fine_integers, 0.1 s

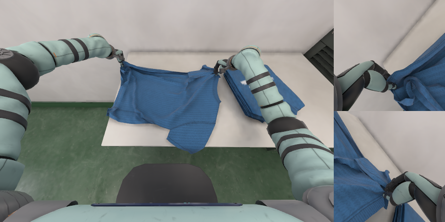R 654 -283 73, 6 1 -100, 99 15 6, 0, tips 15 37 102, 19 47 104, 7 44 104. L 732 261 78, 7 0 -100, -99 8 -7, 0, tips 13 -34 105, 18 -43 106, 3 -38 106. Base. Head 0 50. Camera 157 0 513, 50 0 -86, 0 -100 0
65352,-28327,7348,20232,23456,738,0,1537,3738,10198,1886,4734,10433,666,4431,10379,73246,26121,7844,-20913,22760,-762,0,1316,-3359,10524,1832,-4340,10590,335,-3846,10569,0,0,0,-17,8727

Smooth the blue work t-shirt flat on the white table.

64752,-28542,11601,20147,23222,1147,0,1933,7046,7868,1598,2304,9027,382,3309,9728,72090,26122,12026,-20732,22558,-1210,0,2011,-7816,7429,1405,-1302,8675,494,-2277,9492,-5,0,0,-17,8718
